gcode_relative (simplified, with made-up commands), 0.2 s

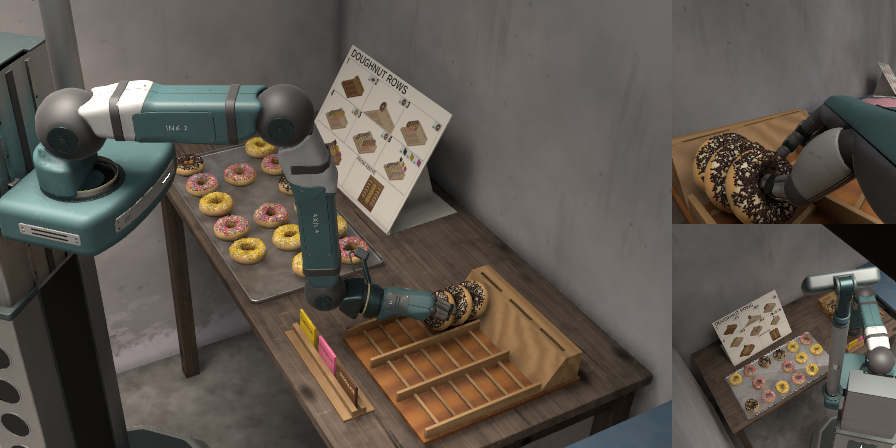R 659 199 843, 54 60 -59, 84 -37 39, 12, tips 15 28 124, 15 65 126, 7 45 64. Base. Camera 836 -1047 1903, -25 78 -57, 95 31 1

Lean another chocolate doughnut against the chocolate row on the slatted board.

G91 G1 X-0.2 Y-0.1 Z-0.3 A0.0 B0.0 C0.0 S0.0
M100 (thumb) -0.4 -2.5 0.9
M100 (index) -0.3 2.8 0.4
